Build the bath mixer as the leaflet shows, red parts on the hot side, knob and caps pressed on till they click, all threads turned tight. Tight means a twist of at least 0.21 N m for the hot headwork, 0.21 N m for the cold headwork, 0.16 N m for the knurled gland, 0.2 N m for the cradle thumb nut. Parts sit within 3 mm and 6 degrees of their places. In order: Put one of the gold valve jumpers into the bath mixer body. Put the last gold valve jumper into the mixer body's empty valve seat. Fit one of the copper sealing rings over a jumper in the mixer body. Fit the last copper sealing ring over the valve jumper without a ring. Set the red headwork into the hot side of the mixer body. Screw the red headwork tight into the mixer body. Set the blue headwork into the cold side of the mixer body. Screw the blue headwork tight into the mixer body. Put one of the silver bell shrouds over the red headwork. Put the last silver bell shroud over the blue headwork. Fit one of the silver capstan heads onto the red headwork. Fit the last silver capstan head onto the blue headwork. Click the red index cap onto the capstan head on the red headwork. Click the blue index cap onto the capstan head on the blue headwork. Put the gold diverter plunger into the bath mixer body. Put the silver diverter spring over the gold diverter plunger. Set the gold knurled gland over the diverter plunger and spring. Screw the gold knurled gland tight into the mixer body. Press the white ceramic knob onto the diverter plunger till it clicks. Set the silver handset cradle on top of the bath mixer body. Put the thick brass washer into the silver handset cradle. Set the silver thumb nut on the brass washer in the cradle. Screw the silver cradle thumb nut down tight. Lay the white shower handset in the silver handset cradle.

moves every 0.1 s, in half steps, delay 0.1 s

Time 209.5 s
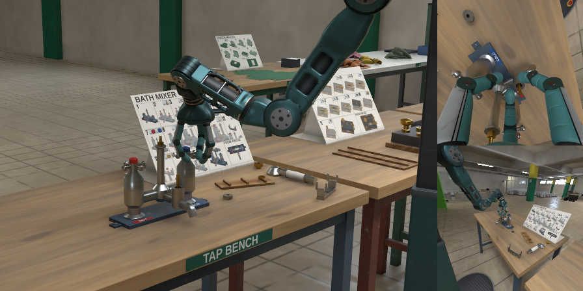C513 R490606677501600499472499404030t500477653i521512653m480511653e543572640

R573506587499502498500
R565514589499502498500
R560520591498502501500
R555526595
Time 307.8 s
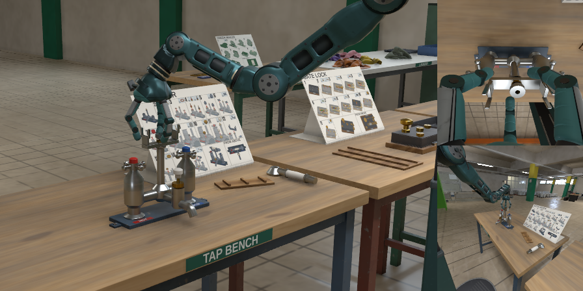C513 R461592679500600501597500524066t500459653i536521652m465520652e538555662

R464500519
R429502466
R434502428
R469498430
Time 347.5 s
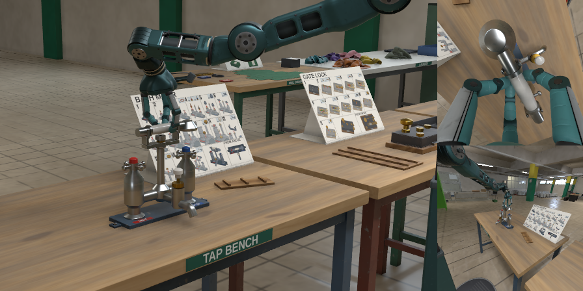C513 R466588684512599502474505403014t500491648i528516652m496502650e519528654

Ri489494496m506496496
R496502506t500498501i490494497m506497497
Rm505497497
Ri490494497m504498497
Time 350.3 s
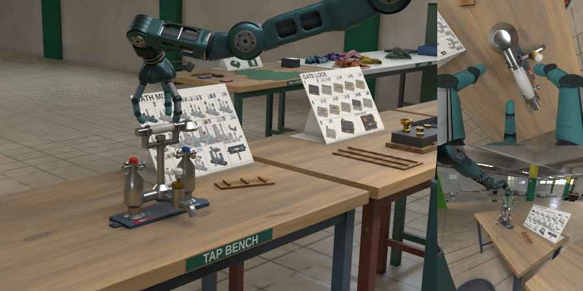C513 R465580685509600503475505403096t500443653i548528653m452528653e520529654

R523474528505500521500
R528474531506500523500
R528474531508500523500t500499500
R529474528508500523500
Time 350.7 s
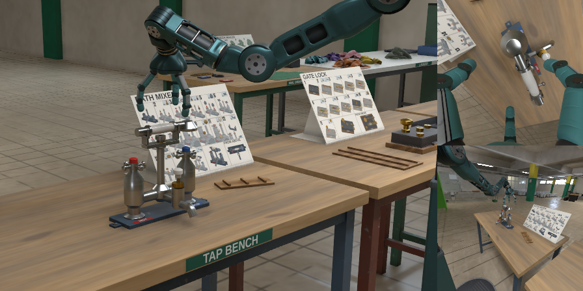C513 R469575691494600507474505404124t500430652i561535652m439535653e527543656

R529474528507498521500
R530476525507498521500
R529476522507500519500
R524482519505500515500
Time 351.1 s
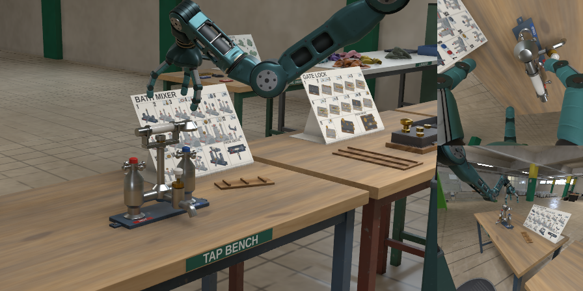C513 R474569697478597512474506404125t500429652i561535652m439535652e535552658

R516486516504500511500
hold
R503498501
hold
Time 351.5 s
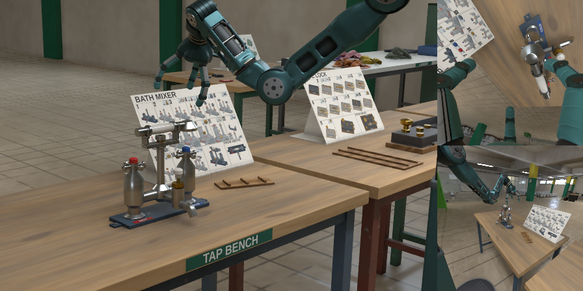C513 R478566700469594515473507404125t500429652i561535652m439535652e538556659

hold
hold
hold
hold
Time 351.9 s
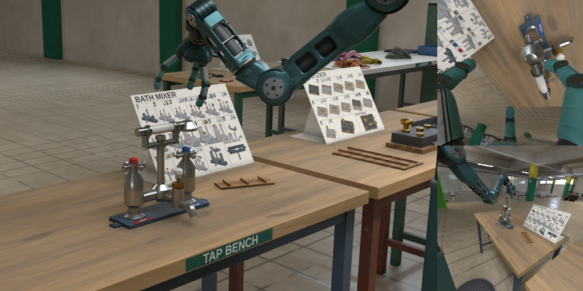C513 R478566700470594515473507404125t500429652i561535652m439535652e538556659

hold
hold
hold
hold
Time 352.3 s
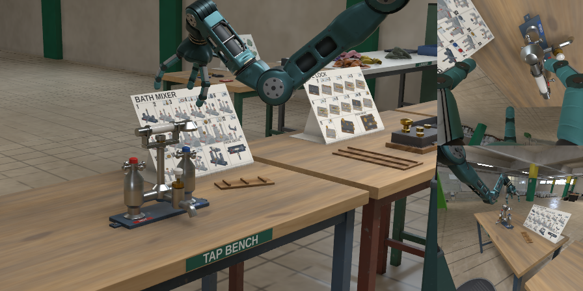C513 R478566700470594515473507404125t500429652i561535652m439535652e538556659

hold
hold
hold
hold
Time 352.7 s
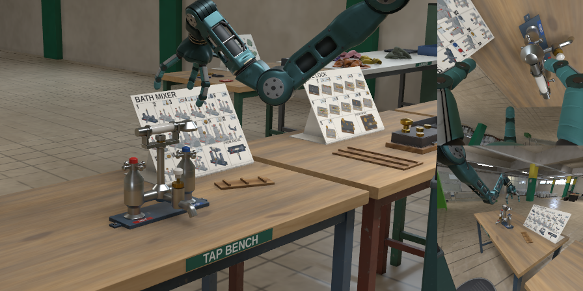C513 R478566700470594515473507404125t500429652i561535652m439535652e538556659

done
